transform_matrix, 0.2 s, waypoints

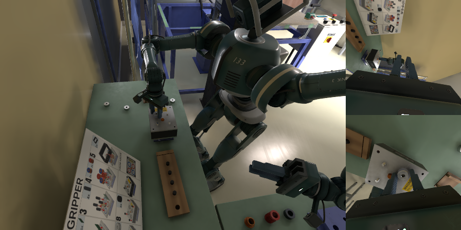R 431 -33 125, -1 1 -100, 45 -89 -1, 34. L 314 407 302, 74 -67 0, -1 -1 100, 13. Base. Camera 620 505 728, -31 -61 -73, -91 41 4
right matrix: 0.894 0.447 -0.014 0.431 0.447 -0.894 0.008 -0.033 -0.009 -0.013 -1.000 0.125; gripper: 0.034
left matrix: 0.673 -0.010 0.740 0.314 0.739 -0.013 -0.673 0.407 0.017 1.000 -0.002 0.302; gripper: 0.013
base: 0.000 0.000 0.000

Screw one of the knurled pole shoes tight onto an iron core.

right matrix: 0.579 0.815 -0.015 0.431 0.815 -0.579 0.005 -0.033 -0.005 -0.015 -1.000 0.125
left matrix: 0.673 -0.010 0.740 0.314 0.739 -0.013 -0.673 0.407 0.016 1.000 -0.002 0.301
